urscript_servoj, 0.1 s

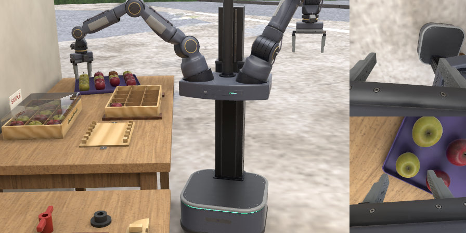R joints 52 33 -27 64 10 67 45, 248 -714 94, 0 0 -100, -87 50 0, 68. L joints -17 -20 -31 110 -30 84 -11, 252 399 252, 0 0 -100, 0 -100 0, 110. Torso joints 522. Base. Camera 2260 348 578, -92 -26 -31, -27 96 -3
servoj([0.9077, 0.5770, -0.4788, 1.1085, 0.1683, 1.1699, 0.7801]) # right
rq_move(97) # right
servoj([-0.2913, -0.3553, -0.5412, 1.9189, -0.5248, 1.4614, -0.1885]) # left
rq_move(0) # left
set_torso([0.522])
set_base([0.000, 0.000, 0.0000])

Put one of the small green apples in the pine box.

servoj([0.9178, 0.5860, -0.4766, 1.1038, 0.1731, 1.1661, 0.7728]) # right
set_base([0.000, 0.000, -0.0001])
